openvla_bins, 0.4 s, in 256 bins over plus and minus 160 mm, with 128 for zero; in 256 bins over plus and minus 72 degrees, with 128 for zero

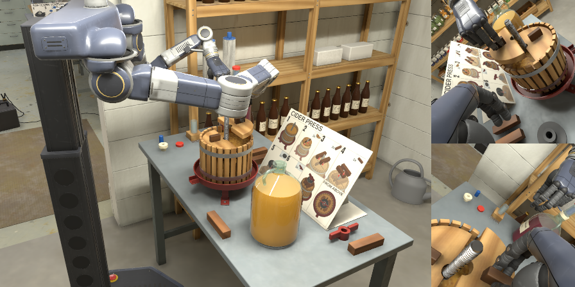R 89 -97 1438, -2 87 50, -46 -45 76, 8, tips 14 33 124, 24 55 126, 5 56 125, -10 43 56, -22 42 51. L 3 -220 1644, 0 89 45, -54 -38 75, 34, tips 15 -22 124, 24 -71 125, 6 -72 125, -10 -40 66, -21 -39 60. Base. Camera 1604, 0 -89 -46

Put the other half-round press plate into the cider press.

127 130 128 127 128 129 0 128 128 128 128 128 128 128 128 128 128 128 128 128 128 128 128 128 128 128 128 128 91 128 128 128 128 128 128 128 128 128 128 128 128 128 128 128 128 128 128
